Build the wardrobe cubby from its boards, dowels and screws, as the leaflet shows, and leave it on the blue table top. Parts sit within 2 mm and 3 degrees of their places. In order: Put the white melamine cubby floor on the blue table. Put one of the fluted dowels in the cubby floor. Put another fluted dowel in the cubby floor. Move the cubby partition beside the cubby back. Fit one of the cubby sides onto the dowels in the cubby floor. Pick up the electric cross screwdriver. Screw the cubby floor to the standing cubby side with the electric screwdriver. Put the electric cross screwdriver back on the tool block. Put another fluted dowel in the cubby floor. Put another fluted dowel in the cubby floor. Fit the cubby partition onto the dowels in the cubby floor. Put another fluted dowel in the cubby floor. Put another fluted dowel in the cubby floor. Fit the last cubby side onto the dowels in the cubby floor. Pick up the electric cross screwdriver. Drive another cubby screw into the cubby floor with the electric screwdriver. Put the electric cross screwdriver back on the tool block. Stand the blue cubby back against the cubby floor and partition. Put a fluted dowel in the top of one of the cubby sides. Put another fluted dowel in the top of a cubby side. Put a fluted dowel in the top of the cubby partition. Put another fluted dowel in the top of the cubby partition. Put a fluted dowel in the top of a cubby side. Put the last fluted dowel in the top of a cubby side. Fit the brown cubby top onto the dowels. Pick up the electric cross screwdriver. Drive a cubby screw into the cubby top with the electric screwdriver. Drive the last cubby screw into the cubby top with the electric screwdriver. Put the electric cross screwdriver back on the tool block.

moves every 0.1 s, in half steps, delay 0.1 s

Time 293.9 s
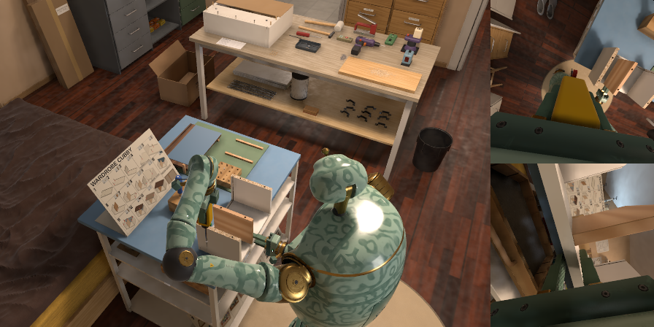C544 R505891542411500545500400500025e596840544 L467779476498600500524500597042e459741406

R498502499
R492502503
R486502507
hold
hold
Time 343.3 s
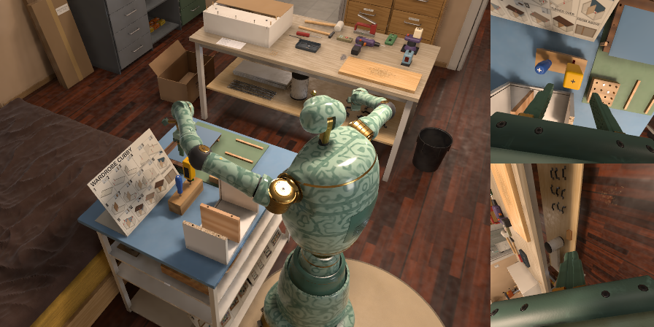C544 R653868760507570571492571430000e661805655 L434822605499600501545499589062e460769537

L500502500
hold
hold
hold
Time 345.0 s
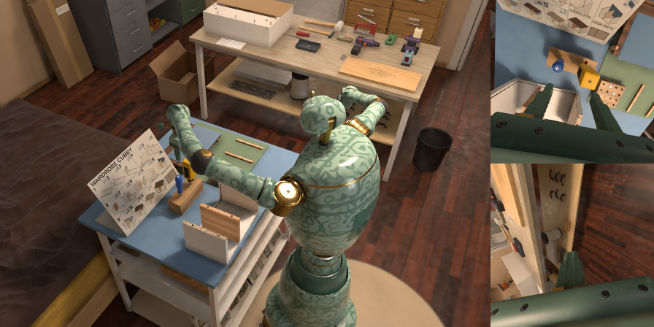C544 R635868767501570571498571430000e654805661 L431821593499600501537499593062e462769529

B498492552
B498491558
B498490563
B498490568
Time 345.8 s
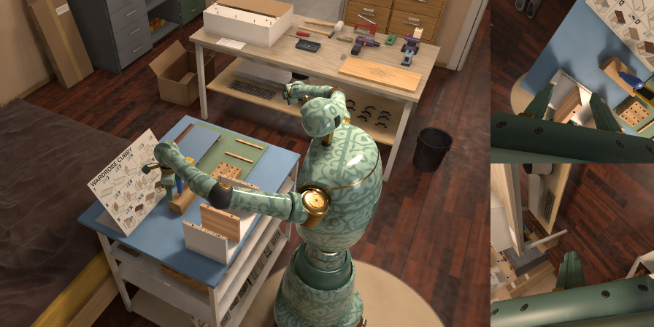C544 R549868774473570566525571434000e609805683 L428821535499600501498499600062e481769489

B497488581
B498487581
B498487580
L502500501499500502500 B497488578
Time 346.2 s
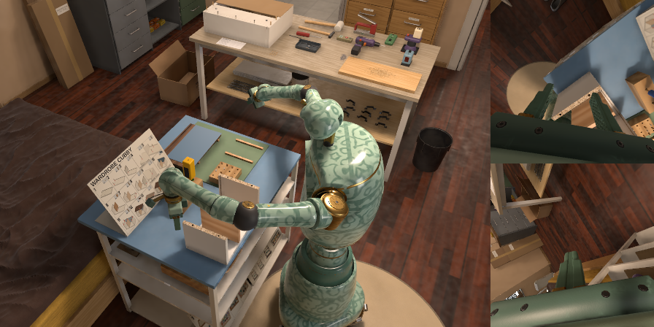C544 R496868761458570557541571443000e577805688 L438821499499600500474499596062e500769468

B497489576
B497489573
B497489569
B498490564
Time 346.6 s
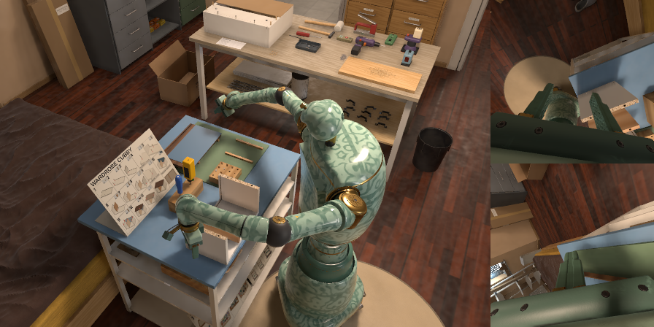C544 R452868737446570546553571454000e547805684 L456821469498600500452499588062e524769453

B498491559
B498492553
B498493547
B499494540
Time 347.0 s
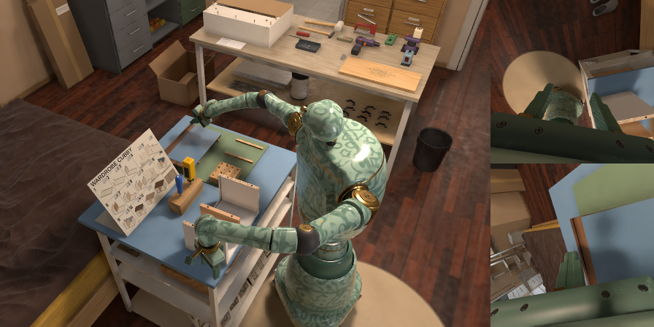C544 R420868710438570535561571465000e520805675 L475821448498600499436499577062e548769444

B499495533
B499496525
L502502501 B499497517
B499498509
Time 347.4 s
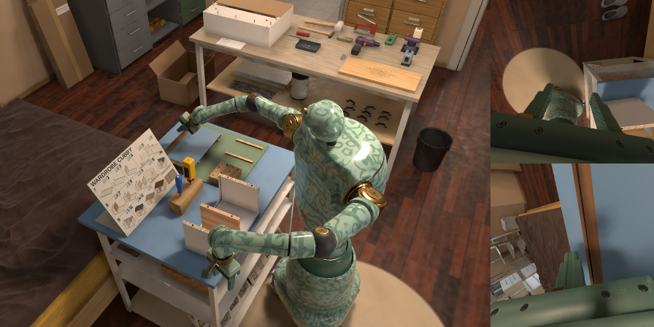C544 R408868697435570530564571470000e510805670 L484821440498600499430499572062e557769442

hold
hold
hold
hold
R504494506501504498500
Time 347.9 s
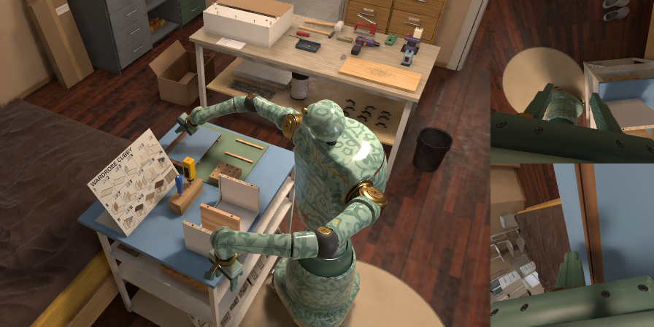C544 R407868696435570529564571470000e510805670 L485821440498600499430499571062e558769443

R508488511499506497500
R507490508
R504498502500502500500
hold
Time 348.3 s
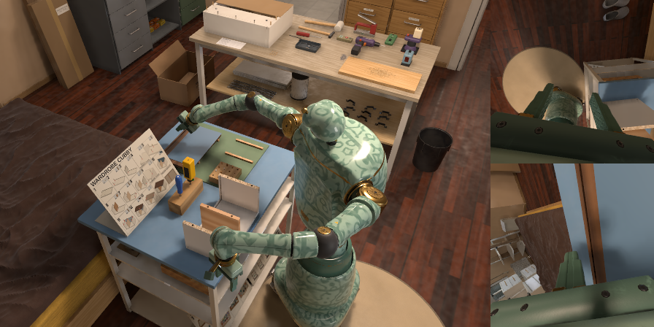C544 R408866698437571531564570468000e510803671 L485821440498600499430499571062e558769443

hold
R500524500
R502548501
R500558500
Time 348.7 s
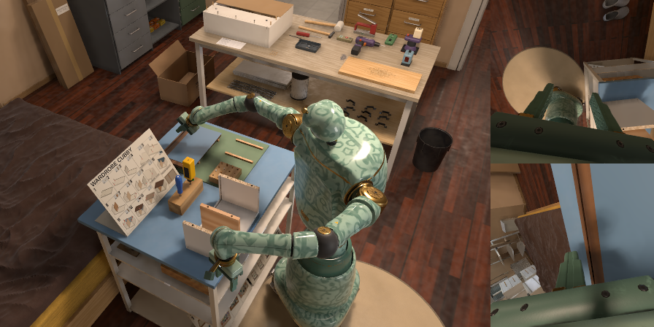C544 R408871697437571531564570468000e509807670 L485821440498600499430499571062e558769443

R500554500
R502540501500500500500
R502528501
R500520500
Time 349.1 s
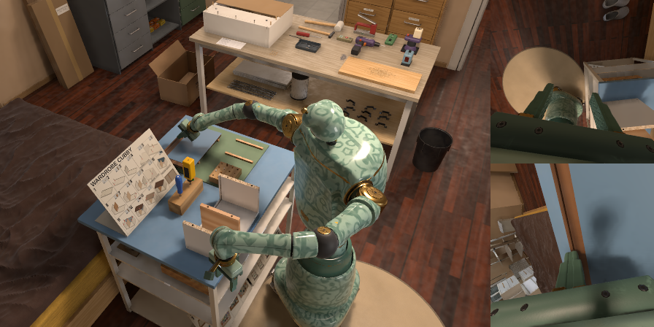C544 R408879698437571531564570468000e508813667 L484821440498600499430499571062e558769443

R500514500
hold
hold
hold
R499508502
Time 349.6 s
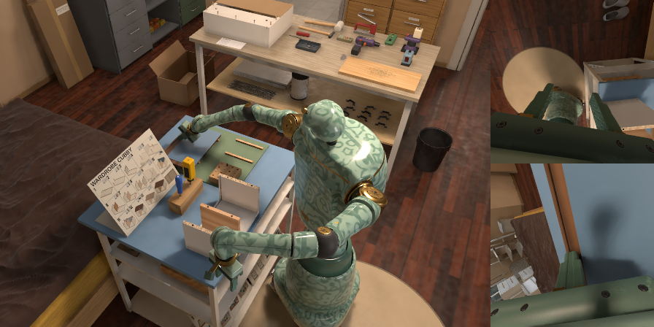C544 R408881698437571531563570468000e507815665 L485821440498600499430499571062e558769443

R497510501
R497512501499500497500
hold
hold
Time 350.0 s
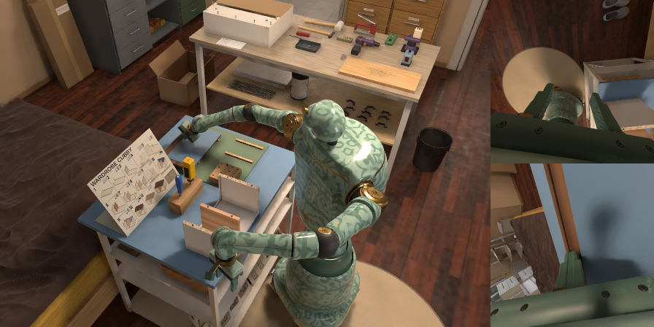C544 R408881698437572531564570467000e507815665 L485821440498600499430499571062e558769443

hold
R499508502
R499504502
R507504499
R516504494
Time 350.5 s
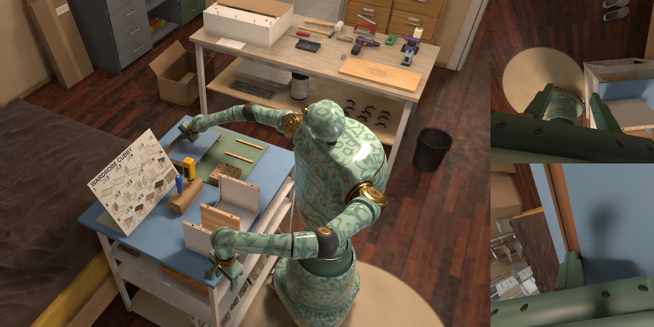C544 R408881698438572531564569468000e507815665 L485821440498600499430499571062e558769443

R522504490
R525504490
R525504490
R520504490500500500500
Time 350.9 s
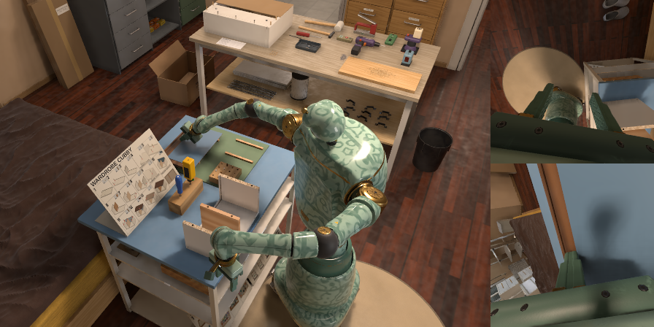C544 R412881696438572531564570468000e510811669 L485821440498600499430499571062e558769443

R513504495
R505504498
hold
hold
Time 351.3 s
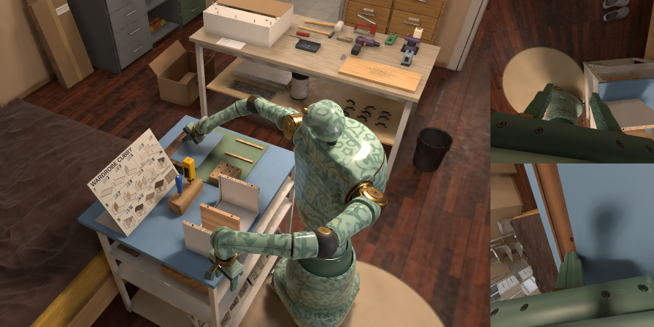C544 R415881694437571531564570468000e512808671 L485821440498600499430499571062e558769443

R497480501
R496454500
R512436493
R540438477501498503500
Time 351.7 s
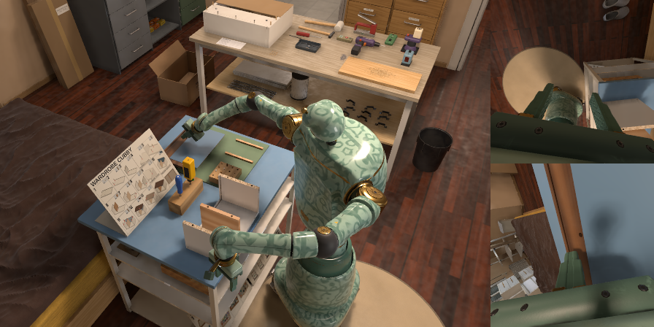C544 R415873694437572531564570468000e513799674 L484821440498600499430500571062e558769443

R566450458504498506500e519376516 Le500496500
R587466446503500508540e527388508
R599476445502502510540
R604486447502500510540
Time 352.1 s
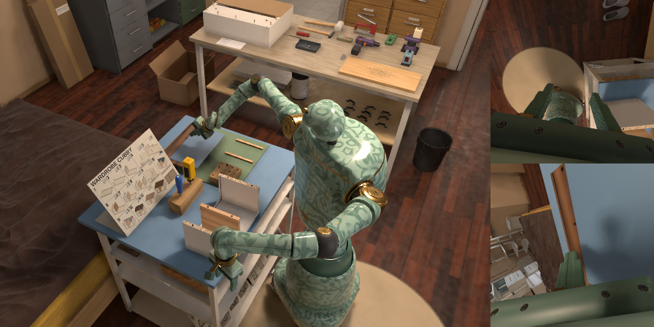C544 R430864684434568533561574470012e517781676 L485821440498600499430499571062e558769442

R605500454504500511524
R606520462505500509500
R584542471501500507500
R557556482500500504500
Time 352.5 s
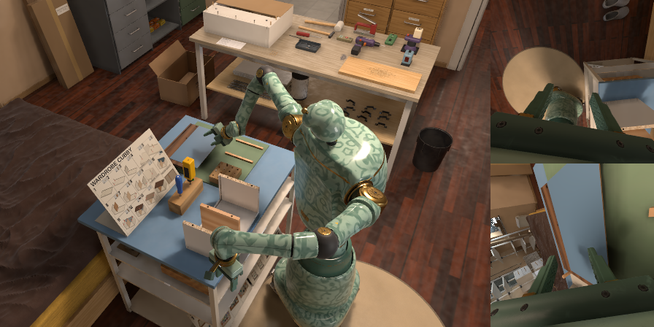C544 R453866674430562535555579473052e523772677 L485821440498600499430499571062e558769442

R529542489501500503500
hold
hold
hold
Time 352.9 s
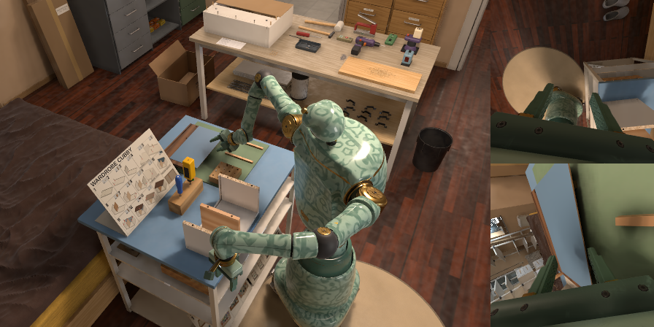C544 R458872672429560536554580473052e522777678 L485821440498600499430499571062e558769442

R493512506
R484520510
R481522511
R483518512
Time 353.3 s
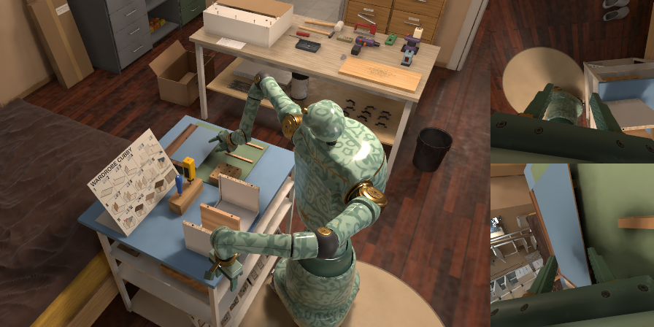C544 R456875674429560536554580473052e521779678 L484821440498600499430499571062e558769442

R484520510
R484520510
R485518508
R485514508
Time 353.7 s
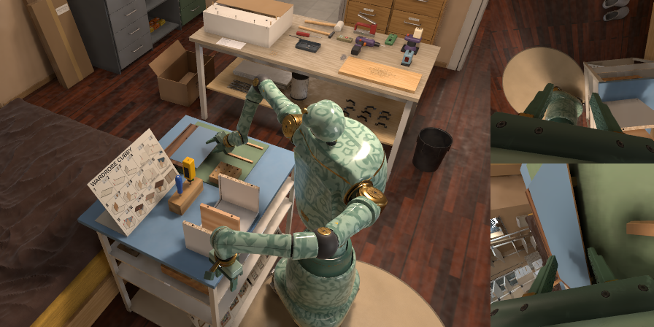C544 R452879676429560536554580473052e520783678 L484821440498600499430499571062e558769442

R486514507
R488514507
R488514507
R486510507
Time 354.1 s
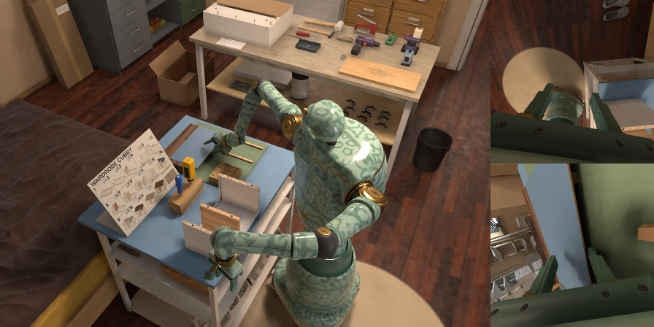C544 R449881678429560536554580473052e519786677 L484821440498600499430499571062e558769442

R489494506
R493478506
R493470506
R491470505
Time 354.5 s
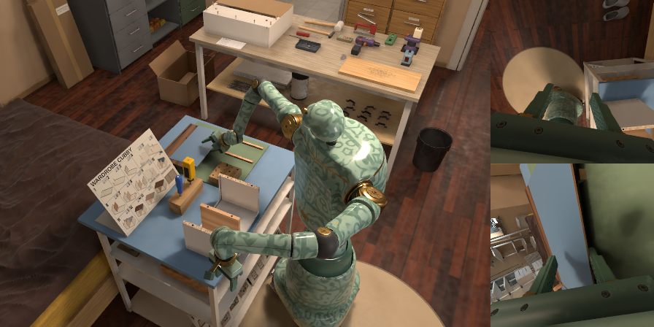C544 R447879679429560536554580473052e519786677 L484821440498600499430499571062e558769442

R491470505
R493470506
R492470503
R492470503
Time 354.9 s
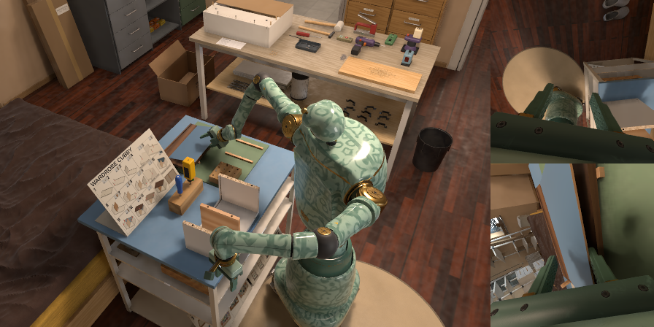C544 R445872680429560536554580473052e520780678 L484821440498600499430500571062e558769442

R493470506
R493470506
R492470503
R493472506
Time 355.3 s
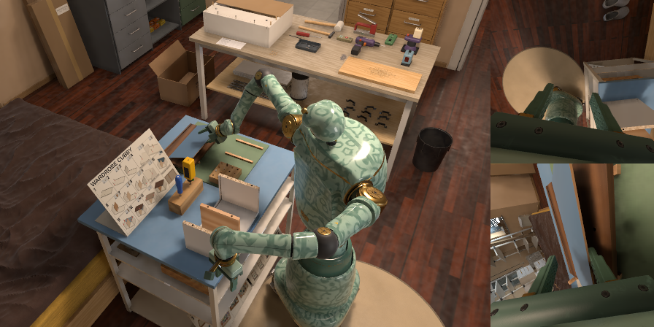C544 R443865681429560536554580473052e522775677 L484821440498600499430500571062e558769442

R496484503
hold
hold
R501502503500500500460
R501502503500500500460
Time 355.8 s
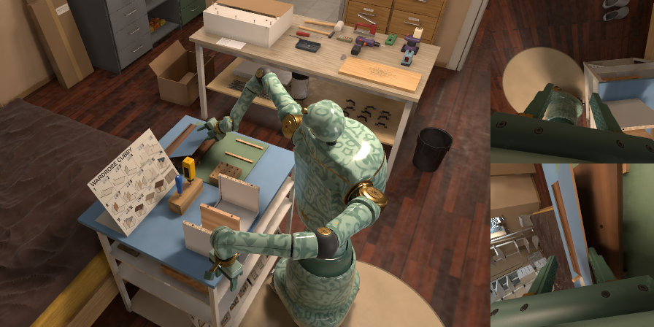C544 R442861681429560536554580473052e523772677 L484821440498600499430499571062e558769442

R500502500500500500460
hold
hold
R502502501
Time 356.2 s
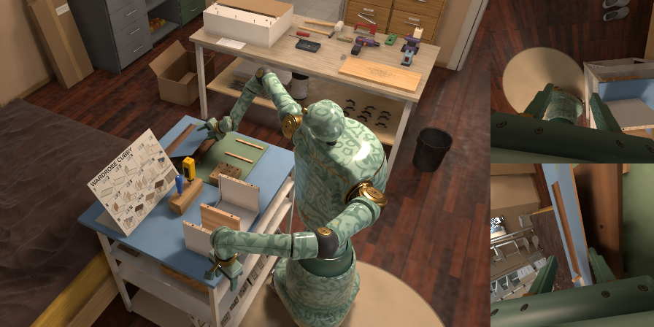C544 R442861681429560535554580473052e523772677 L484821440498600499430499571062e558769442

R502502501500500500463
hold
hold
hold
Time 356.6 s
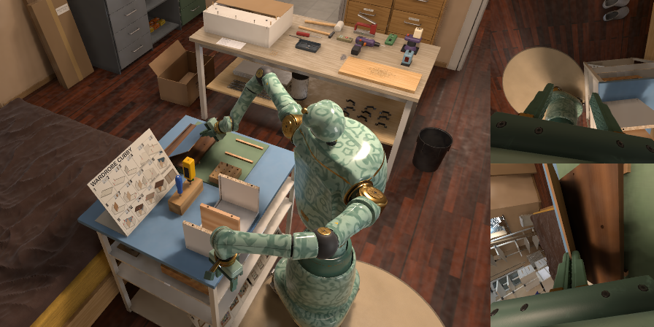C544 R442861682428560536553580473002e523772677 L485821440498600499430499571062e558769442

hold
R503490499
R505474498
R504466500
R504468500502500501500
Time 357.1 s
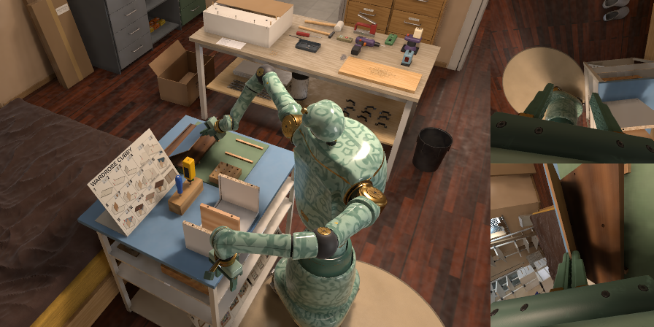C544 R442859681429561535554579472002e524770677 L484821440498600499430500571062e558769442

R503480499
hold
hold
hold
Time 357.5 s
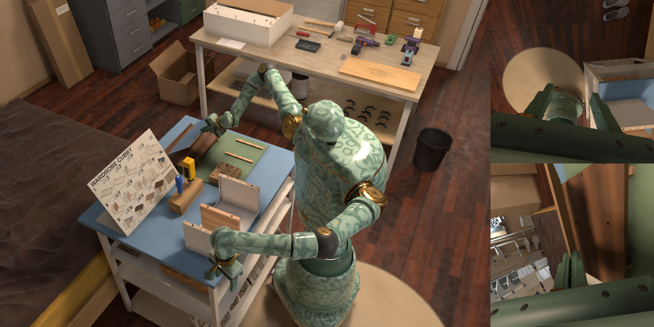C544 R443854681429561536554579473002e525766676 L484821440498600499430500571062e558769442

Re517506510
Re527518517
Re529522518
Re528522515
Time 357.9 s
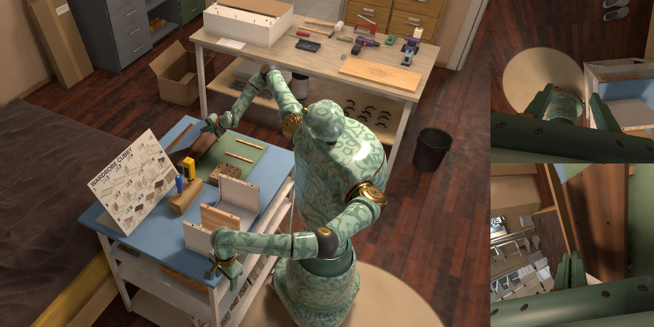C544 R443854681429561536554579473002e528769678 L485821440498600499430499571062e558769442

R500500500e526524515
Re526526515
Re525524512
Re526524510
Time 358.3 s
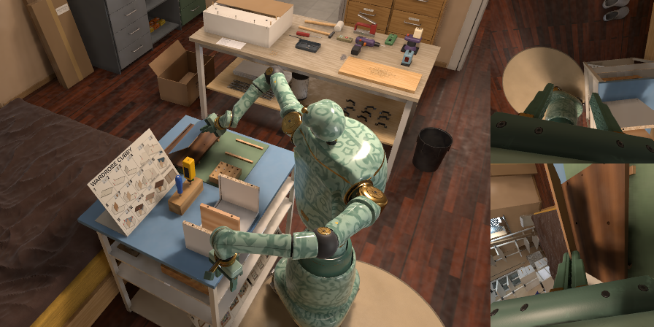C544 R443854681429561536554579473002e533775682 L484821440498600499430499571062e558769442

Re526524510
Re524528509
Re523530508
Re521530508
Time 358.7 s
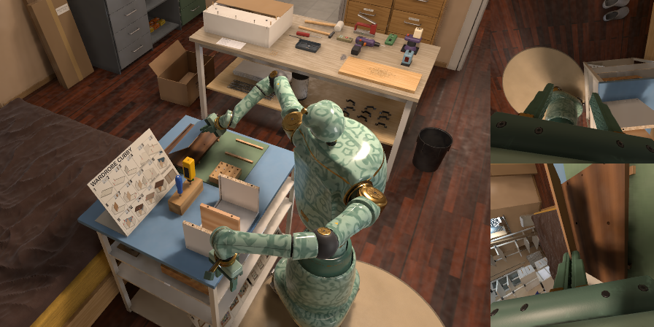C544 R443854681429561536554579473002e538781684 L484821440498600499430499571062e558769442

Re523534507
Re524538505
Re522538504
R500500500e525540503
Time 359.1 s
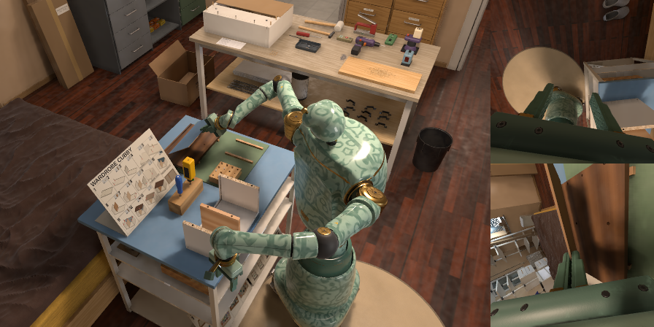C544 R443854681429561536554579473002e542789685 L484821440499600499430500571062e558769442

Re520544500
Re522548499
Re520550494
Re521556492
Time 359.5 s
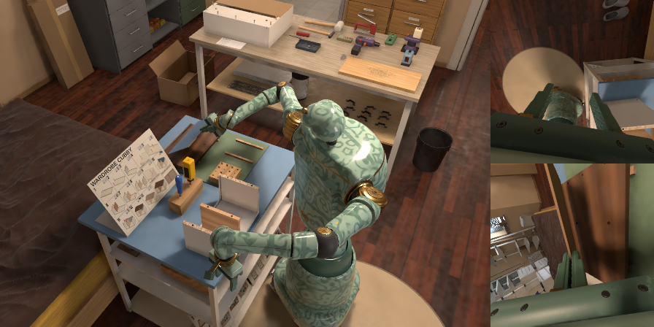C544 R443854681429561536554579473002e548802685 L484821440499600499430500571062e558769442

hold
hold
R501502498
hold
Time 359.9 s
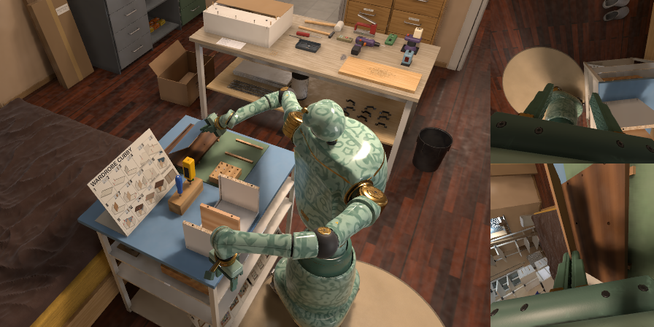C544 R443854681429561535554579473002e549806684 L484821440498600499430499571062e558769442

hold
R497462492513484491500e498480504 L497502539496528503500
R492424483525468479500e492458507 L494502574491554505500
R492412479528464473500e488458507 L493502581491562505500
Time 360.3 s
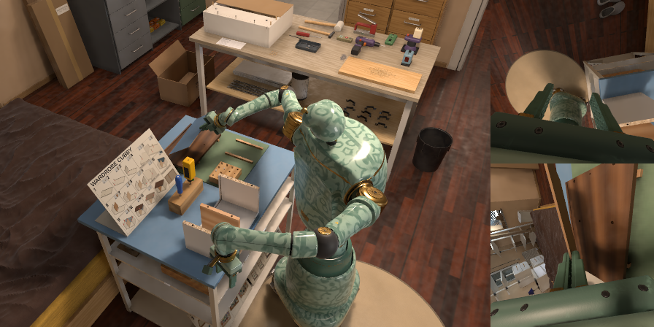C544 R442848680429562533561578483002e549804684 L484821446497600498441500581062e558769442

R492410474527462475500e483466503 L494502574492564503500e496490505
R493408468527460475500 L496504571492564503500
R495408460525458474500 L495506568492562503460
R495410454523458475500e459482494 L496504565493562501500e489482519
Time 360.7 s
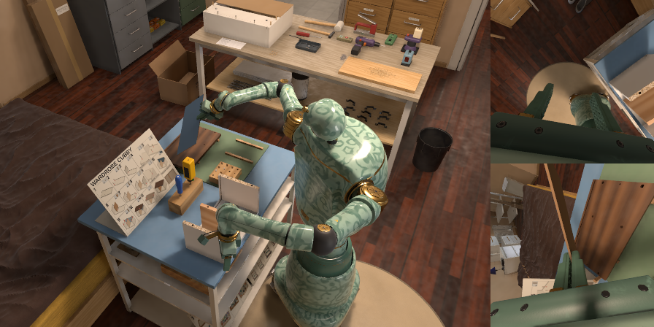C544 R441825672435572525576561523002e544794685 L483821464491599493492506600041e556767445

R495414449522458477500e451488490 L495504562493562501500
R497420446521456479500e442486486 L495504562493564501500
R499424442521454479500 L496502560490564502500
R501432436521454479500 L499504559490562502500
